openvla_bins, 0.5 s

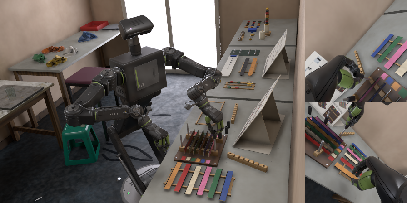R 44 229 1564, 10 93 34, 91 5 -41, 10, tips 15 35 125, 24 59 125, 6 59 125, -10 40 66, -21 39 59. L 309 152 1596, 13 88 46, -79 -19 59, 10, tips 15 -34 125, 23 -60 125, 6 -58 125, -10 -43 56, -22 -42 51. Base. Camera 1051, -13 -88 -45

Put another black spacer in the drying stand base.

128 128 128 128 128 128 24 128 128 128 128 128 128 128 128 128 128 128 128 128 128 128 129 137 133 128 128 128 0 127 129 128 128 128 128 128 128 128 128 128 128 128 128 128 128 128 128
